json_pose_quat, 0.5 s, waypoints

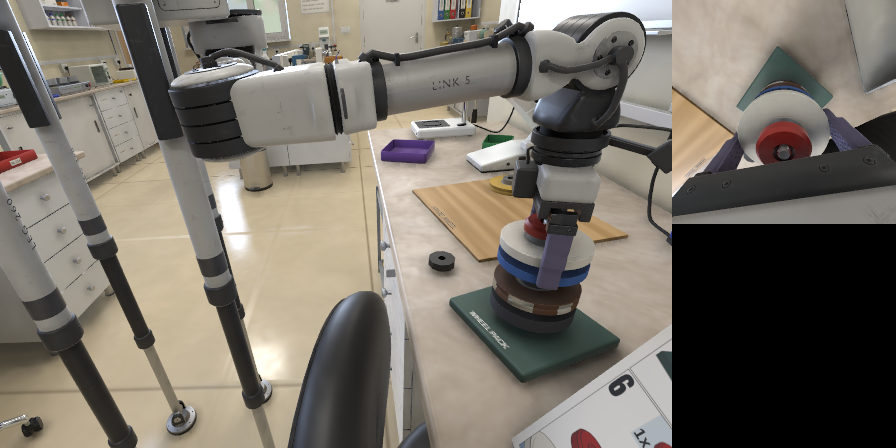R 524 -497 883, 0 0 -100, -64 -77 0, 99. Base. Camera 176 -765 1140, 26 84 -47, 94 -34 -8
{"arm": {"position": [0.524, -0.497, 0.883], "rotation": [0.001, 0.939, -0.343, 0.001], "gripper": 0.099}, "base": [0.000, 0.000, 0.000]}

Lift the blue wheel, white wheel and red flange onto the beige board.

{"arm": {"position": [0.534, -0.482, 0.962], "rotation": [0.002, 0.939, -0.343, 0.001], "gripper": 0.089}}
